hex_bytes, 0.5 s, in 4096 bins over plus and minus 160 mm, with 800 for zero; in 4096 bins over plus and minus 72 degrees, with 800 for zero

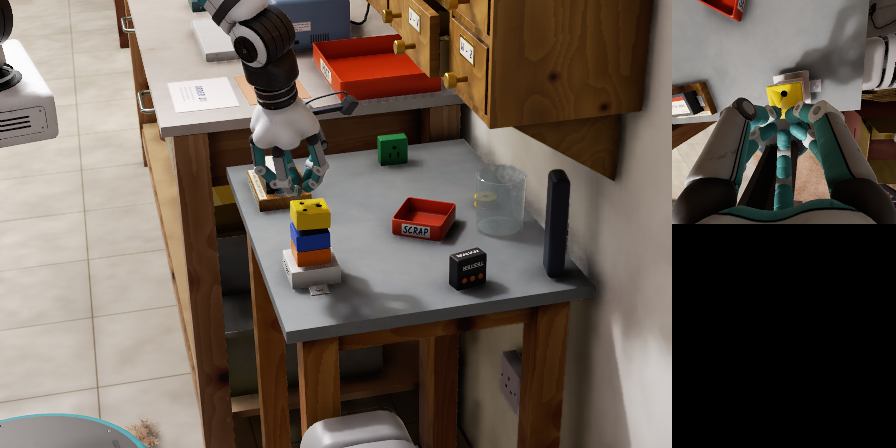R -78 707 1540, 14 97 19, -76 23 -61, 18, tips 0 -19 145, 15 -5 144, 9 13 144, -9 13 144, -16 -5 144. Base. Camera 872, -1 45 89, 100 3 0

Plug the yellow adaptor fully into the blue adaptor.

8397948F96B77F64C9D848008027FF8057FD7F98047F87F87FD7FF7F98007FA7FA800800800
